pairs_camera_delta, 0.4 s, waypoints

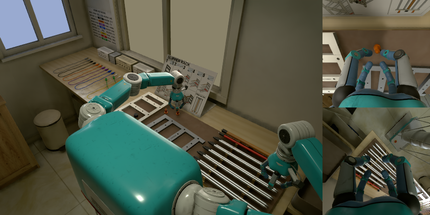R 379 244 759, 3 80 60, -72 -40 56, 40, tips 0 -27 123, 27 0 123, 0 27 123, -27 0 123. L 98 -1 1432, 5 78 62, 100 -4 -3, 30, tips 0 22 123, 21 0 123, 0 -21 123, -21 0 123. Base. Camera 946, -3 -80 -61

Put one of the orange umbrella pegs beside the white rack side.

R: position x=-1 y=+0 z=+0 rotation rx=+0.0 ry=+0.1 rz=-0.1 grip=+1 thumb thumb_x=+0 thumb_y=+1 thumb_z=-1 index index_x=+1 index_y=+0 index_z=+0 middle middle_x=+0 middle_y=+1 middle_z=+0 ring ring_x=-1 ring_y=+0 ring_z=+0 | L: position x=+5 y=+0 z=+2 rotation rx=+0.3 ry=+0.1 rz=-0.2 grip=+1 thumb thumb_x=+0 thumb_y=+0 thumb_z=+0 index index_x=+1 index_y=+0 index_z=+0 middle middle_x=+0 middle_y=-1 middle_z=+1 ring ring_x=+0 ring_y=+0 ring_z=+1 | base forward=+0 left=+0 turn_left=+0.0
